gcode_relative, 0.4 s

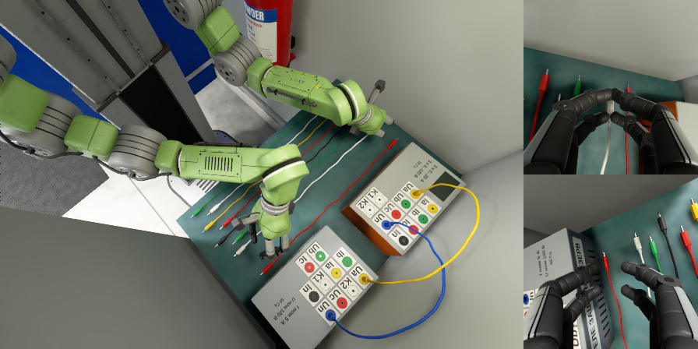R 507 -102 110, 20 -48 -86, -88 30 -37, 28, tips 18 -22 147, 18 22 147, -18 22 147, -18 -21 147. L 534 361 83, 31 54 -78, 94 -6 33, 0, tips 18 5 143, 18 -4 142, -18 -9 144, -18 7 144. Base. Camera 542 -99 746, -24 19 -95, 76 65 -6

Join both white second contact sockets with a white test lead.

T1 G91 G1 X-12.5 Y0.1 Z-12.8 A-11.3 B6.9 C5.7 S27.6
T2 G91 G1 X12.5 Y8.8 Z15.5 A-13.1 B-2.3 C7.5 S0.0
